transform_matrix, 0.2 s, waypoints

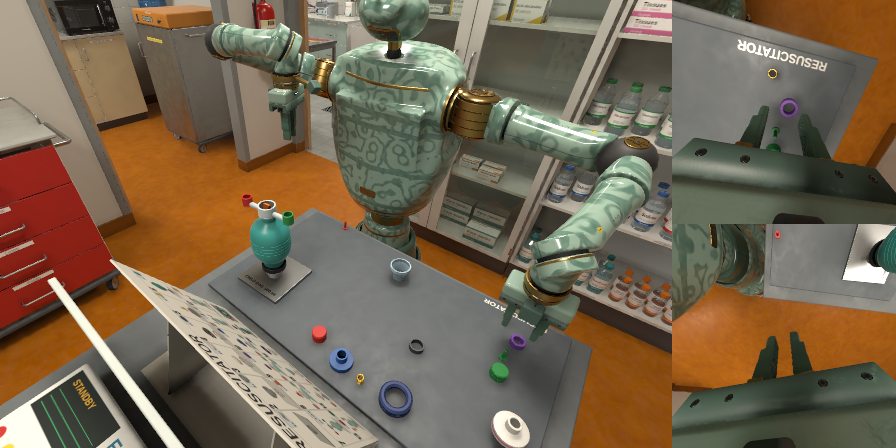R 332 -148 271, 0 0 -100, 94 34 0, 18. L 374 523 67, -12 0 -99, 0 100 0, 42. Base. Camera 925 489 625, -62 -49 -61, -63 77 2
right matrix: -0.342 0.940 0.004 0.332 0.940 0.342 -0.002 -0.148 -0.003 0.003 -1.000 0.271; gripper: 0.018
left matrix: -0.992 0.000 -0.125 0.374 0.000 1.000 -0.001 0.523 0.125 -0.001 -0.992 0.067; gripper: 0.042
base: 0.000 0.000 0.000

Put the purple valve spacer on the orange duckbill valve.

right matrix: -0.342 0.940 0.004 0.333 0.940 0.342 -0.002 -0.149 -0.003 0.003 -1.000 0.271
left matrix: -0.992 -0.001 -0.124 0.371 -0.001 1.000 0.003 0.531 0.124 0.003 -0.992 0.055
